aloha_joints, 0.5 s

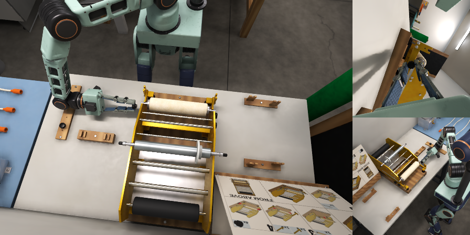R joints 49 75 4 82 44 105 -110, 395 -97 76, 0 100 1, -63 -1 78, 23. Torso joints 397. Base. Camera 703 114 871, -33 -2 -94, -10 99 1
[0.851, 1.307, 0.068, 1.434, 0.767, 1.829, -1.927, 0.16, 0.397, 0.000, 0.000, 0.000]

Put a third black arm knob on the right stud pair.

[0.858, 1.307, 0.080, 1.440, 0.757, 1.808, -1.922, 0.10, 0.397, 0.000, 0.000, 0.000]
